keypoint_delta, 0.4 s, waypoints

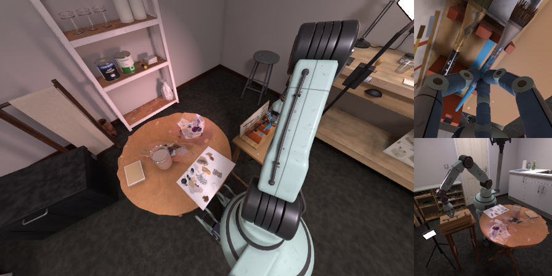R 382 603 534, -7 99 -8, 70 0 -71, 2, tips 0 -13 147, 7 4 146, -5 4 146. Base. Head -45 55. Camera 665, 0 82 57, 100 0 0

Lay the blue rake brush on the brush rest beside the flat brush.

R503514503497500491490500497t500506498i494496496m507495496 B500500500 E500500
